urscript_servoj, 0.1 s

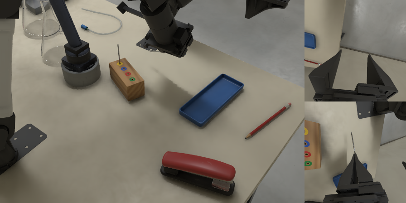R joints 66 18 97 38 81 67, 176 128 86, 3 46 -89, -4 89 46, 1. L joints -16 6 97 77 92 -17, 304 390 128, 1 3 -100, 0 100 3, 75. Camera 556 -427 555, -43 58 -70, 81 59 0
servoj([1.1547, 0.3182, 1.6940, 0.6716, 1.4095, 1.1614]) # right
rq_move(250) # right
servoj([-0.2870, 0.1005, 1.6916, 1.3354, 1.5981, -0.2906]) # left
rq_move(0) # left

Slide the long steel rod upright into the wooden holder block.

servoj([1.1637, 0.1865, 1.8391, 0.5605, 1.4301, 0.9824]) # right
rq_move(255) # right
